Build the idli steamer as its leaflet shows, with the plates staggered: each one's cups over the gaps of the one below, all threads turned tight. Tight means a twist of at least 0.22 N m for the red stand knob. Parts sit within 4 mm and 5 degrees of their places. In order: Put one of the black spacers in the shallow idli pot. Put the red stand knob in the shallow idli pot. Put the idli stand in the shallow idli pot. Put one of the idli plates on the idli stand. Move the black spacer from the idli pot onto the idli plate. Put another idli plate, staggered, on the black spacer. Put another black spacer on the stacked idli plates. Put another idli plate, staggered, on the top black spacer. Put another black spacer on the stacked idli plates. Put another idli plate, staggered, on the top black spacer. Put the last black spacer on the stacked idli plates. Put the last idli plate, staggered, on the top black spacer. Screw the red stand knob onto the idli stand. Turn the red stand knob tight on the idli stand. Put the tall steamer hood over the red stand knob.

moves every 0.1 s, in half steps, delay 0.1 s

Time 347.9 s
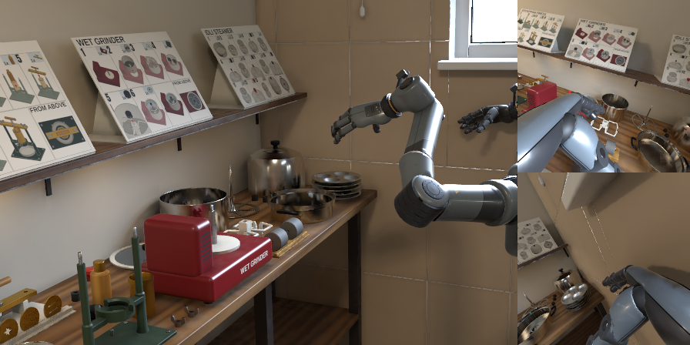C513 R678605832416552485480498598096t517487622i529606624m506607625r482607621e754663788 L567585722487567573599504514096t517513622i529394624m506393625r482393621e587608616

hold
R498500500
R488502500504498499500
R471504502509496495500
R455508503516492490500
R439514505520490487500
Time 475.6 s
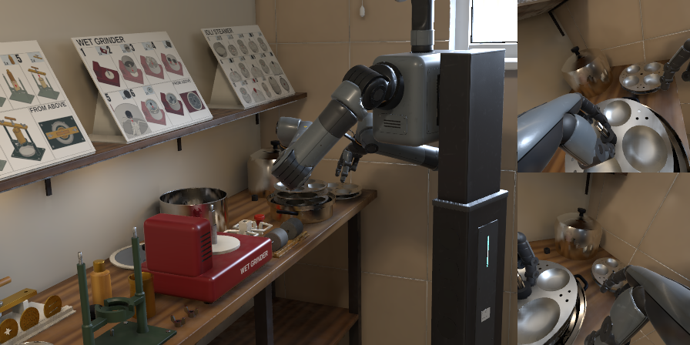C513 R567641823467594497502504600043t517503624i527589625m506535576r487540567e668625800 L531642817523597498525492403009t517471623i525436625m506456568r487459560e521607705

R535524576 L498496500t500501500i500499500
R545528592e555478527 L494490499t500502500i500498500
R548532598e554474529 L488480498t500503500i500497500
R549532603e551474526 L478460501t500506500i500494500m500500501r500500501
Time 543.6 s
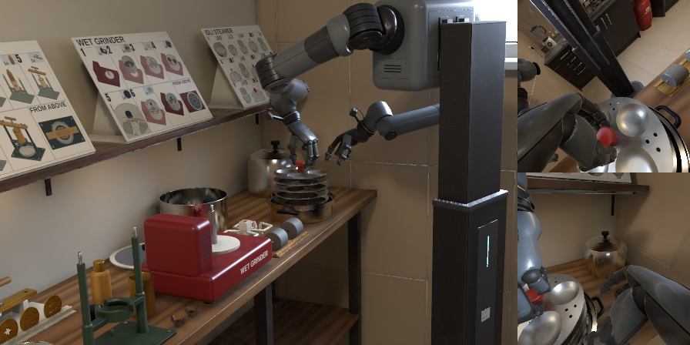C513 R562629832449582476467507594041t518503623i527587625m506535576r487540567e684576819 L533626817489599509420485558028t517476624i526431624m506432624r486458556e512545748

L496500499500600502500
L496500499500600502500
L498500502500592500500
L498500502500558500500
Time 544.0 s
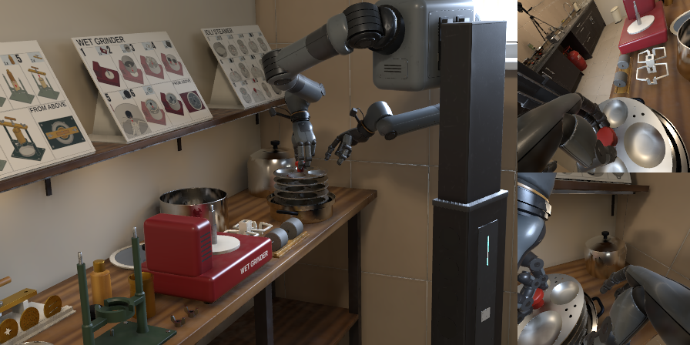C513 R562629832449582476467507594041t518503623i527587625m506535576r487540567e684576819 L532626817498599515483485597028t517476624i526431624m506432624r486458556e516542756

hold
hold
hold
Lt500493498i500504499m500503499
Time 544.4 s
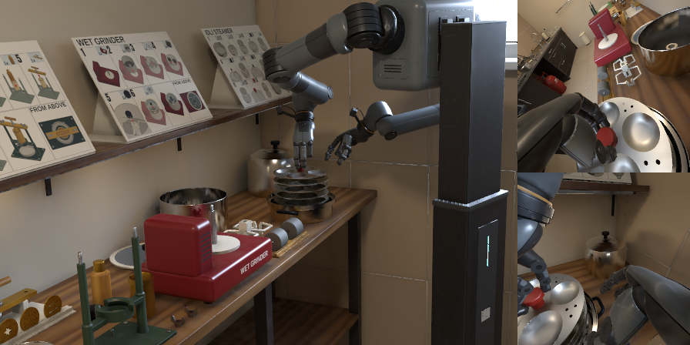C513 R562629832449582476467507594041t518503623i527587625m506535576r487540567e684576819 L532626817502599515508485599029t517476624i526430625m506432624r486458556e516541757

Lt500501500i500501500m500501500
L500500502500500500500i500499500m500499500
Lt500502500i500498500m500498500
Lt500502500i500498500m500498500
Lt500503500i500497500m500497500
Lt500507500i501493500m500492500r500501504
Lt500506500m500491500r500502506
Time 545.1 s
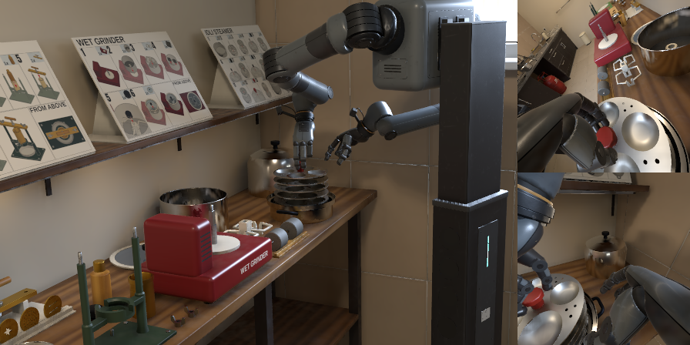C513 R562629832449582476467507594041t518503623i527587625m506535576r487540567e684576819 L532626817502599514508485599035t517480624i526427625m506428624r486458556e516541757

Lt500504500i500497500m500494500r500502507
Lm500498500r500501506
L500500498500478500500m500501500r500500504
L500500498500440500500r500500503e497506493
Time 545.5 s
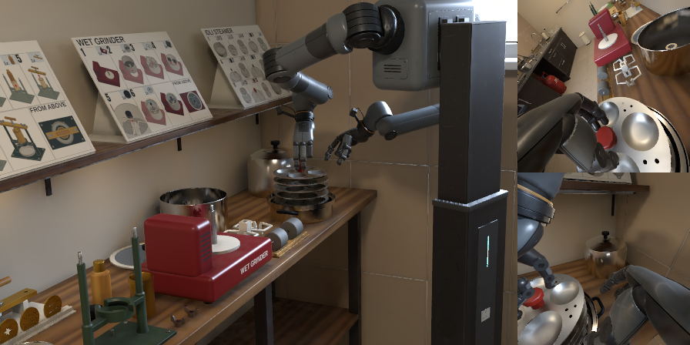C513 R562629832449582476467507594041t518503623i527587625m506535576r487540567e684576819 L532626817501599515506485599046t517485624i526422625m506421624r487460564e516541757

L500500498500414500500
L500500500500408498500
L500502498500406498500
L502500498500406498500e482508461
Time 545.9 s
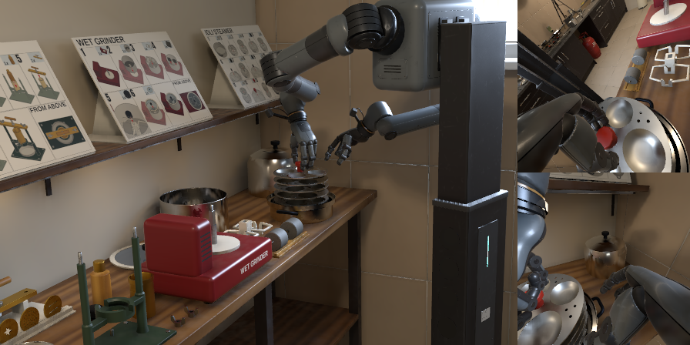C513 R562629832449582476467507594041t518503623i527587625m506535576r487540567e684576819 L532626817493599513446485583046t517485624i526422625m506422624r487460566e515544754

L502500500502406500500
L502500502502406500500
L502500500502406498500
L500498502502408498500e477506438
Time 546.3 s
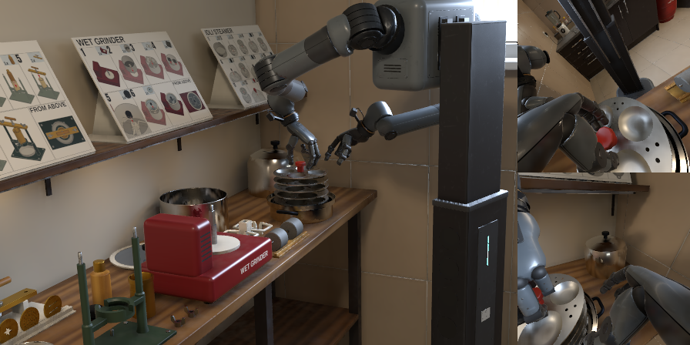C513 R562629832449582476467507594041t518503623i527587625m506535576r487540567e684576819 L532627817486599504405485527046t517485624i526422625m506422624r487460567e511546744

L500500502502408498500
L500500502502408500500
L500500502502410500500
L500498502502416498500
